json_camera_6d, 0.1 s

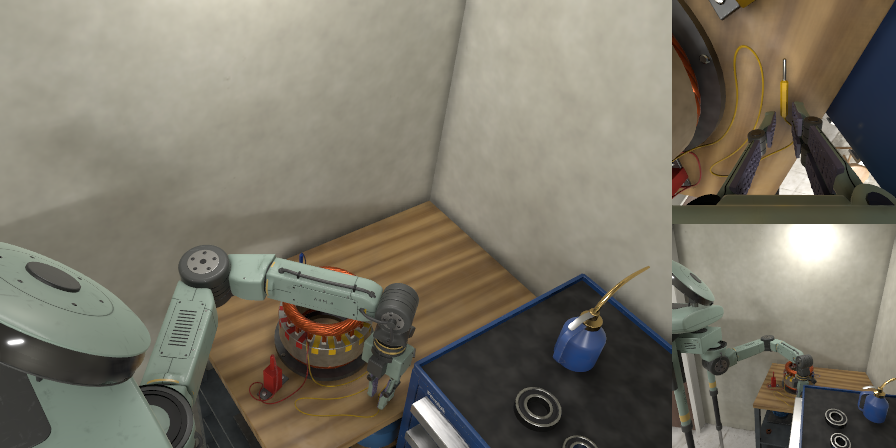R 89 341 1370, -9 77 63, 80 43 -41, 20. Base. Camera 1989, 5 -74 -67
{"arm": {"position": [0.089, 0.341, 1.370], "rotation": [0.588, -0.470, 0.659, 0.804, 0.428, -0.413], "gripper": 0.020}, "base": [0.000, 0.000, 0.000]}

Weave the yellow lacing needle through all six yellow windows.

{"arm": {"position": [0.088, 0.343, 1.372], "rotation": [0.587, -0.470, 0.659, 0.805, 0.424, -0.416], "gripper": 0.000}, "base": [0.000, 0.000, 0.000]}
